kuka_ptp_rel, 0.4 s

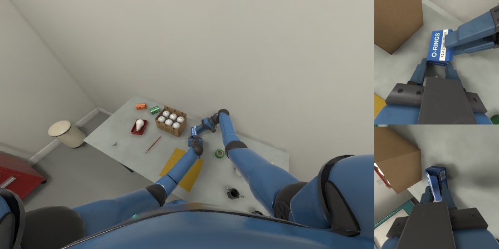R joints 8 36 43 44 -89 -10, 617 -136 50, -2 70 -71, -6 -71 -70, 27. L joints -43 16 69 -36 -50 53, 569 -102 20, 73 -6 -68, -8 -100 0, 49. Torso joints 765. Base. Camera 104 -6 832, 59 -5 -80, -9 -100 0

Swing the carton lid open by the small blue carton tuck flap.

R: PTP_REL {A1 -0.53, A2 0.16, A3 -0.43, A4 -0.08, A5 0.40, A6 0.29}
L: GRIP(43.2)
